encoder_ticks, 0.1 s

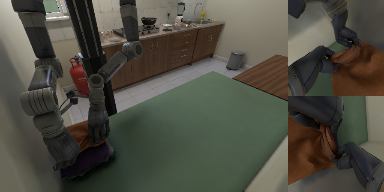R joints 20 20 -16 73 2 -79 -45, 475 -300 897, -27 -46 -85, 74 47 -49, 0, tips 21 45 121, 18 61 126, 5 56 125, -13 51 122, -28 53 109. L joints -31 22 -37 57 -44 -40 86, 462 -183 894, 29 -24 -93, -92 21 -34, 0, tips 15 -43 123, 24 -57 126, 5 -58 127, -12 -50 122, -28 -52 109. Torso joints 769. Base. Camera 838 -180 1354, -67 42 -61, 54 84 -2
2278,2273,1869,2881,2066,1154,1539,0,21,45,121,18,61,126,5,56,125,-13,51,122,-28,53,109,1695,2298,1622,2691,1542,1589,3028,0,15,-43,123,24,-57,126,5,-58,127,-12,-50,122,-28,-52,109,769,0,0,2048

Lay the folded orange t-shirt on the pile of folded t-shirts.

2277,2275,1868,2876,2066,1157,1540,0,21,75,103,20,34,114,5,45,119,-13,51,122,-28,53,109,1694,2298,1622,2688,1540,1590,3031,0,21,-78,102,19,-35,115,5,-42,119,-12,-50,122,-28,-52,109,769,0,0,2048
